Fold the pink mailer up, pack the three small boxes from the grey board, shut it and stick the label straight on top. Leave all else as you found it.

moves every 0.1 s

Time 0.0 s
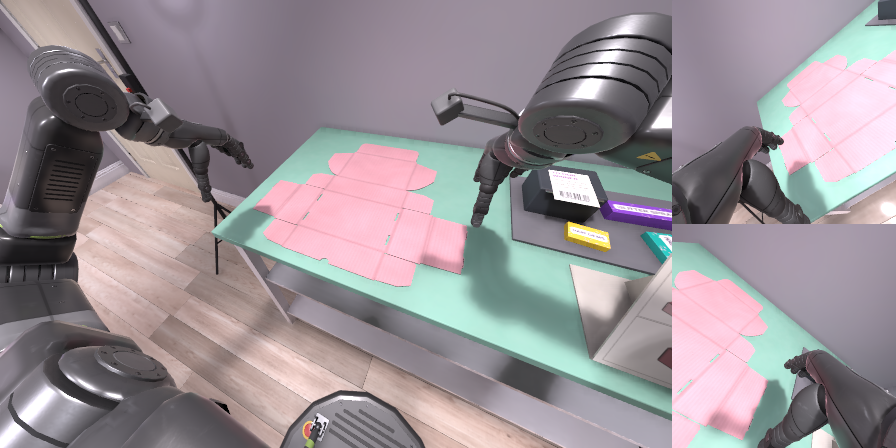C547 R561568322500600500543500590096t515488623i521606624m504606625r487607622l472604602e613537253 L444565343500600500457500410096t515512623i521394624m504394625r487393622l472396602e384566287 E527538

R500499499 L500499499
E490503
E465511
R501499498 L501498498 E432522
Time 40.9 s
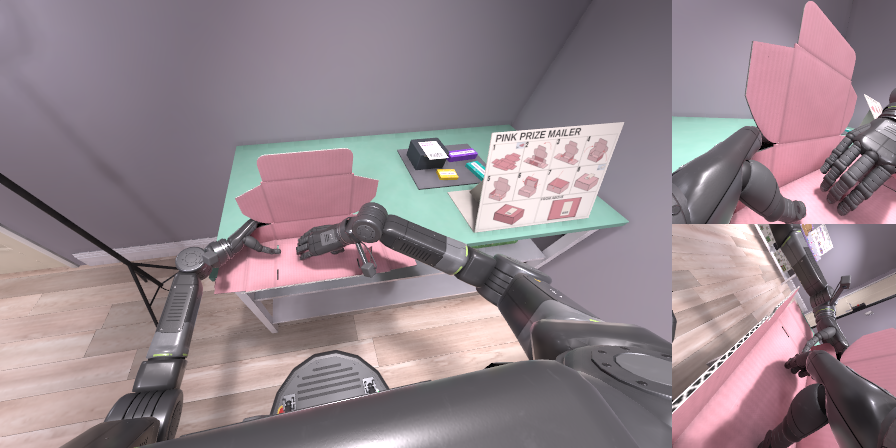C551 R495643335490594533402497480096t515486622i521606624m504607625r487607622l472604602e593605295 L463636345584550519494544410074t515498625i521410626m504408626r488407622l473405607e425627240 E490550

Rt505513504 L509507503499482499500e514509477
Rt505513504i502485504 L508509503499486499500i500499500
L508514502499493499500i500498500
L507518501
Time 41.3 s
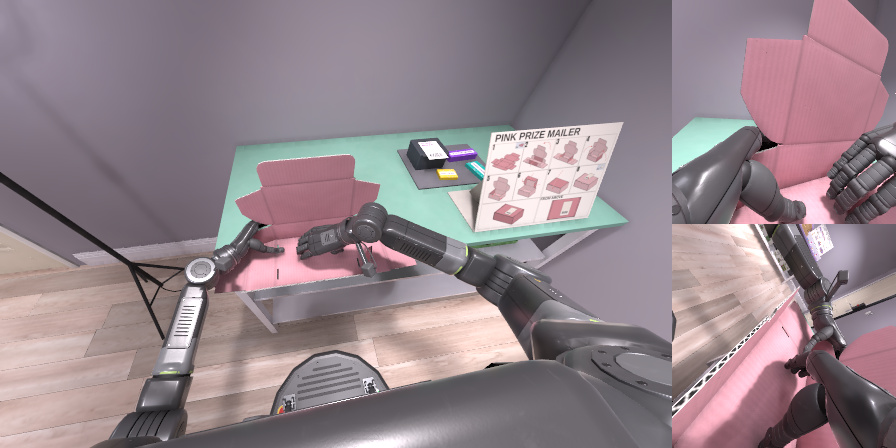C551 R495643335490594534402497480096t515488623i520605624m504607625r487607622l472604602e593605296 L463637347579552533508545411075t515498625i521409626m504408626r488407622l473405607e429629234 E490550

L507521501
L506517502
L506516501t494503500
Rt506512503 Lt492504500
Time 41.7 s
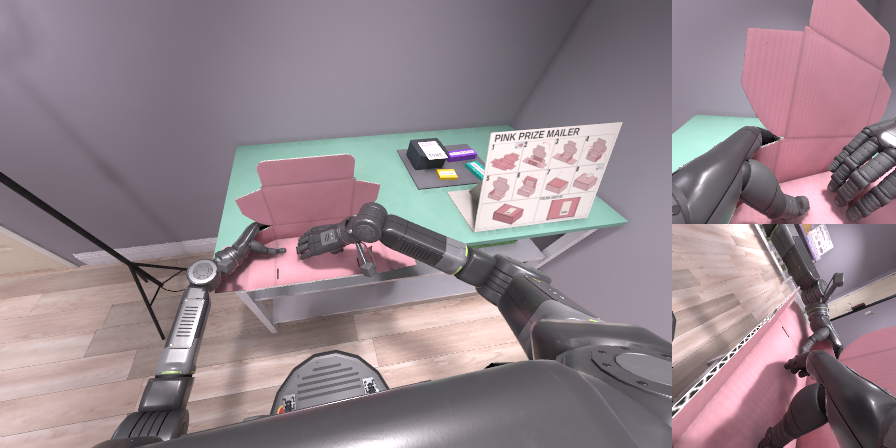C551 R495643335490594534402497480096t515488623i520605624m504607625r487607622l472604602e593605296 L463640347579552533508544411072t522495625i521408626m504408626r488407622l473405607e429629234 E490550

Lt490505499
Ri503487503 Lt488506499
R503509500t506512503 Lt487507498
R503502500 L507515501499501497500t486507498
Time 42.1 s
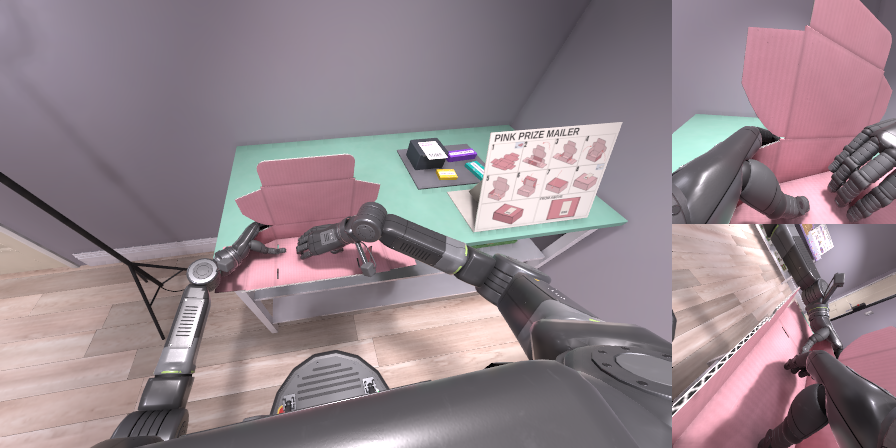C551 R495643335491594534402498480096t515490623i521603625m504607625r487607622l472604602e593605297 L463640347579552532508543410072t522496625i521408626m504408626r488407622l473405607e429629234 E490550

R504492501t506513503i503486503m500498500r500498500l500499501 L507516501497501497500t484508498
R511480503i502488503 L507517501496501497500t483508498
R519470505t499501501i499499501m500497500r500498500l500498501 L507517501497501497500t482508498
R527470507500501500500t495494499i498508499m500496500r500497500l500498501 L507517500498501497500t480508497
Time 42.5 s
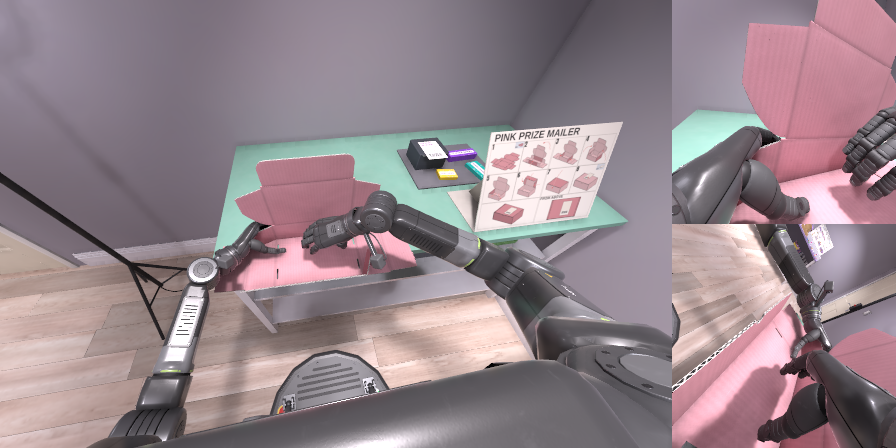C551 R501634336492594533402498480084t519499626i523593628m504604625r487604622l472602603e596601298 L463640347579552531509540409073t521496625i521408626m504408626r488407622l473405607e428629234 E490550

R532476508499502501500t495495499i498507498m500498500r500498500l500500501 Lt479508497
R535482509495507505500t497497499i499505498m501500500r500495500l500499501 Lt478509496
R535487509491512508500t499504501m500499500l500496502 Lt478509496
R532494508488517511500t499499499i500507498m500498500r500499500l500499501 Lt477509496
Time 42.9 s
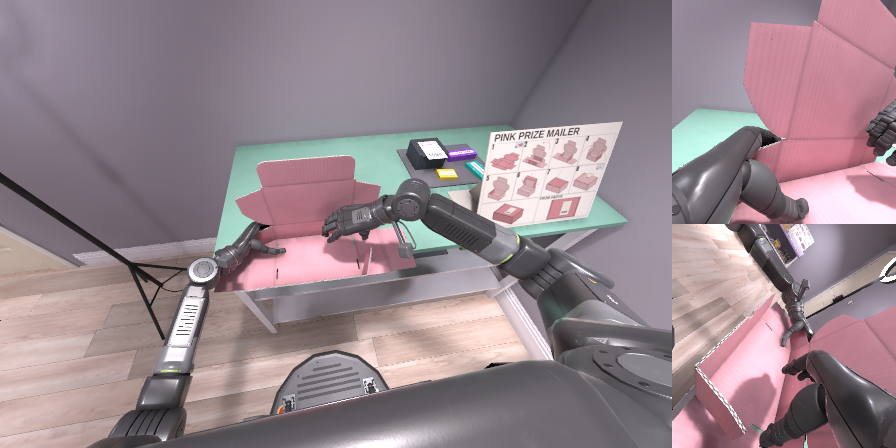C551 R514627338488596527401489493087t515497626i521595627m504602625r488599622l472599605e608595293 L463640347580552531510539408074t520497624i521408626m504408626r488407622l473405607e428629234 E490550

R527498507486520513500t500501499i500504498m500495500r500496500l500498501 Lt476509496
R524502506485522515500i500503498m500495500l500498501
R522503506485522515500t500503500i500499499m500495500r500496500l500496502 Lt475509495
R521504505485522515500t500502500i500503499m500499500r500499500l500499501 Lt474510495
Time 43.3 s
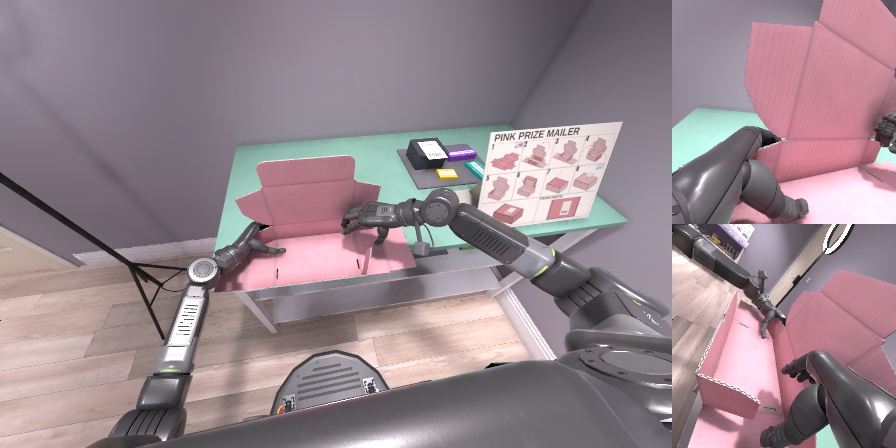C551 R524627340473596512409471528082t515498625i521594628m504596625r488596622l472596607e618593283 L463640347580552530510539408074t519497625i521408626m504408626r488407622l473405607e428629234 E490550

R520504505485522514500t500511501i500503499m500498500r500499500l500499500 Lt474510494
R521504505485522514500t500502500i500506498m500497500r500498500l500499501
R522504505485522514500t500502500i500500498m500495500r500496500l500498501
R521505505485522515500i500499498
